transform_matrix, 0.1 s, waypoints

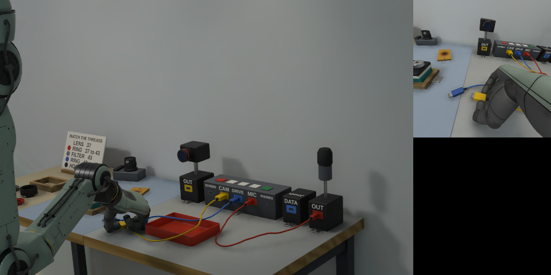R 440 295 -3, -3 45 -89, 100 7 0, 10, tips 23 35 128, 24 75 130, 8 52 89, -13 48 80. Base. Camera -159 -1366 649, 45 86 -23, 88 -47 -6
matrix: -0.059 0.998 -0.033 0.440 0.890 0.067 0.451 0.295 0.452 -0.003 -0.892 -0.003; gripper: 0.010; thumb: 0.023 0.035 0.128; index: 0.024 0.075 0.130; middle: 0.008 0.052 0.089; ring: -0.013 0.048 0.080
base: 0.000 0.000 0.000

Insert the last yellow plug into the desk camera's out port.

matrix: -0.059 0.998 -0.033 0.440 0.890 0.067 0.451 0.296 0.452 -0.003 -0.892 -0.004; gripper: 0.009; thumb: 0.022 0.036 0.129; index: 0.024 0.073 0.130; middle: 0.008 0.052 0.090; ring: -0.013 0.048 0.079
base: 0.000 0.000 0.001
